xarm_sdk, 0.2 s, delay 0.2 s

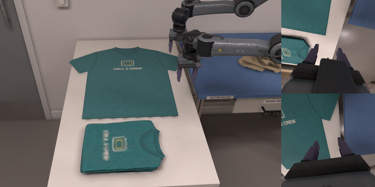R 587 -341 990, 0 0 -100, -100 0 0, 62. L 597 -18 1032, 0 0 -100, -100 0 0, 62. Base. Camera 903 1050 1845, -6 -76 -64, -100 7 2
right.set_servo_cartesian([586.6, -340.8, 990.4, -179.8, -0.2, -90.0])
right.set_gripper_position(561)
left.set_servo_cartesian([597.4, -17.5, 1032.2, 179.9, 0.1, -89.9])
left.set_gripper_position(561)
base.move(0.0, 0.0, 0.0)

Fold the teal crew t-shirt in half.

right.set_servo_cartesian([586.8, -340.6, 990.3, -179.8, -0.2, -90.0])
left.set_servo_cartesian([591.1, -2.8, 1031.9, 179.8, 0.1, -89.9])
base.move(5.6, -13.0, 0.0)
